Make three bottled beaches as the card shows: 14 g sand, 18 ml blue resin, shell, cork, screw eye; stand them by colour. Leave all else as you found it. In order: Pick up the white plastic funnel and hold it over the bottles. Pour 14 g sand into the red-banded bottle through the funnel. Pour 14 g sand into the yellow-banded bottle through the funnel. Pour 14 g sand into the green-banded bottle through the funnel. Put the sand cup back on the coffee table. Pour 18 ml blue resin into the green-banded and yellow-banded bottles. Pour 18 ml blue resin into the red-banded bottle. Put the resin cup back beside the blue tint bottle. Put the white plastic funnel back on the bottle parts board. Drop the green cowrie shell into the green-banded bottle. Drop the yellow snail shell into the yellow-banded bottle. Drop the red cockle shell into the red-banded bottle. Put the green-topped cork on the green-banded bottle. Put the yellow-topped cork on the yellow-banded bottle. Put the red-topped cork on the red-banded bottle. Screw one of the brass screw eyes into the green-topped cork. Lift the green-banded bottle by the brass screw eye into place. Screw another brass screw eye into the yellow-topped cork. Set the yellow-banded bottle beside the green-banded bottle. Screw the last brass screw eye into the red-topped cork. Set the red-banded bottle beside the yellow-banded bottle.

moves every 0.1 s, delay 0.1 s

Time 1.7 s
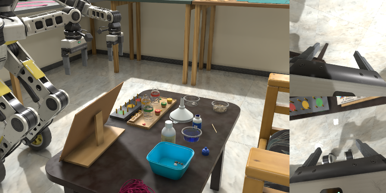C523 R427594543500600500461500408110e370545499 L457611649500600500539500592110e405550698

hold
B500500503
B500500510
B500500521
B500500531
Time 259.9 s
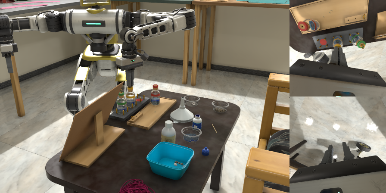C523 R344605575499600499456500590030e306565634 L480617557500600500422500438002e543551590

hold
hold
hold
hold
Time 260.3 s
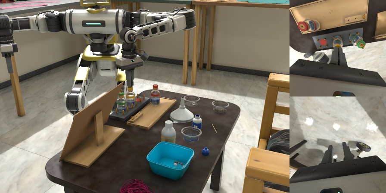C523 R344605575499600499456500590030e306565634 L480617557500600500422500438002e543551590

hold
hold
hold
hold
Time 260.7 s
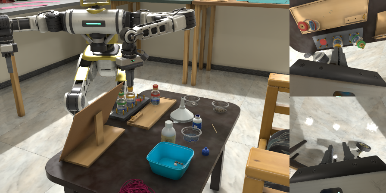C523 R344605575499600499456500590030e306565634 L480617557500600500422500438002e543551590

hold
hold
hold
hold
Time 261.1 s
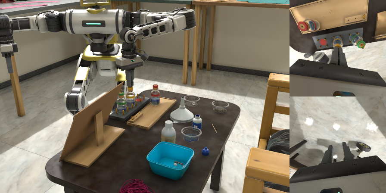C523 R344605575499600499456500590030e306565634 L480617557500600500422500438002e543551590

hold
hold
hold
hold
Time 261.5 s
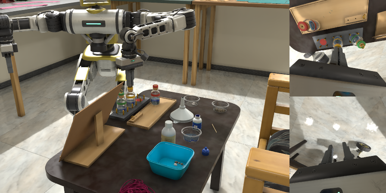C523 R344605575499600499456500590030e306565634 L480617557500600500422500438002e543551590

hold
hold
hold
hold
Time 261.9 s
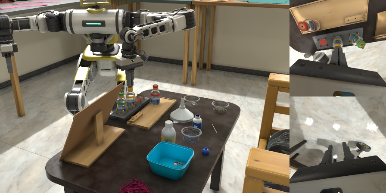C523 R344605575499600499456500590030e306565634 L480617557500600500422500438002e543551590

hold
hold
hold
hold
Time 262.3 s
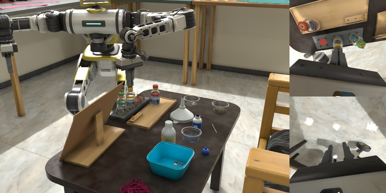C523 R344605575499600499456500590030e306565634 L480617557500600500422500438002e543551590

hold
hold
hold
hold
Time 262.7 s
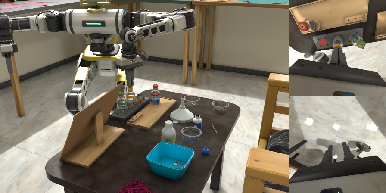C523 R344605575499600499456500590030e306565634 L480617557500600500422500438002e543551590

hold
hold
hold
hold
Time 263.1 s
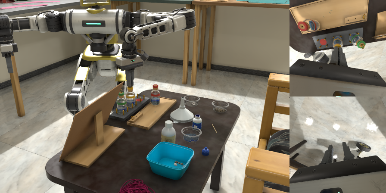C523 R344605575499600499456500590030e306565634 L480617557500600500422500438002e543551590

hold
hold
hold
hold
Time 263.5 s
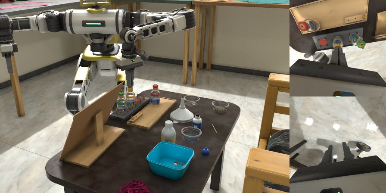C523 R344605575499600499456500590030e306565634 L480617557500600500422500438002e543551590

hold
hold
hold
hold
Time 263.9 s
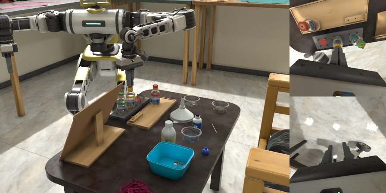C523 R344605575499600499456500590030e306565634 L480617557500600500422500438002e543551590

hold
hold
hold
hold
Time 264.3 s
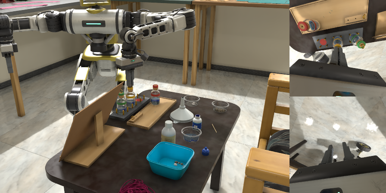C523 R344605575499600499456500590030e306565634 L480617557500600500422500438002e543551590

hold
hold
hold
hold
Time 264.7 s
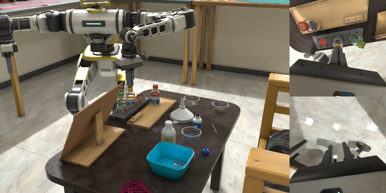C523 R344605575499600499456500590030e306565634 L480617557500600500422500438002e543551590

hold
hold
hold
hold
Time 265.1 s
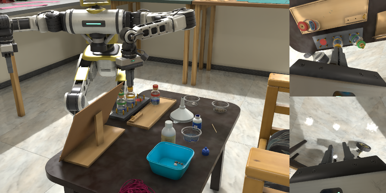C523 R344605575499600499456500590030e306565634 L480617557500600500422500438002e543551590

hold
hold
hold
hold
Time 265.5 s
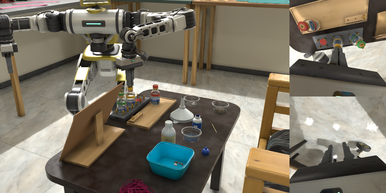C523 R344605575499600499456500590030e306565634 L480617557500600500422500438002e543551590

hold
hold
hold
hold
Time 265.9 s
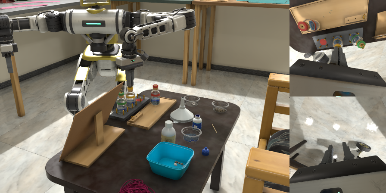C523 R344605575499600499456500590030e306565634 L480617557500600500422500438002e543551590

hold
hold
hold
hold
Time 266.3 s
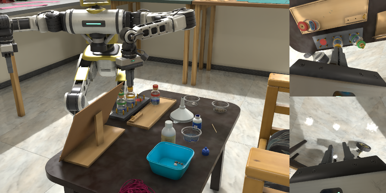C523 R344605575499600499456500590030e306565634 L480617557500600500422500438002e543551590

hold
hold
hold
hold
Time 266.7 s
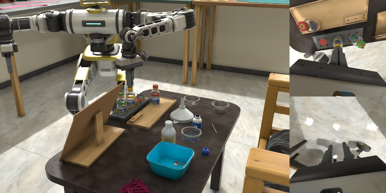C523 R344605575499600499456500590030e306565634 L480617557500600500422500438002e543551590

hold
hold
hold
hold
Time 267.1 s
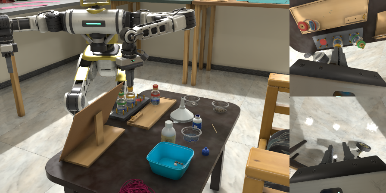C523 R344605575499600499456500590030e306565634 L480617557500600500422500438002e543551590

hold
hold
hold
hold
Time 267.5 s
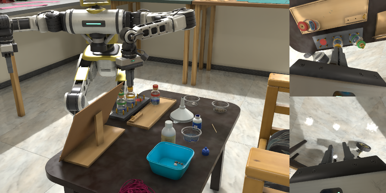C523 R344605575499600499456500590030e306565634 L480617557500600500422500438002e543551590

hold
hold
hold
hold
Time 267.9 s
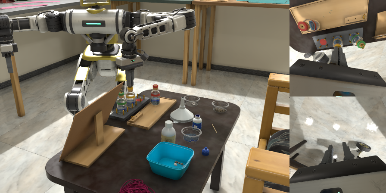C523 R344605575499600499456500590030e306565634 L480617557500600500422500438002e543551590

hold
hold
hold
hold
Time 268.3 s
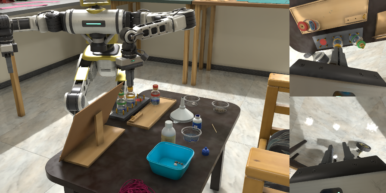C523 R344605575499600499456500590030e306565634 L480617557500600500422500438002e543551590

hold
hold
hold
hold
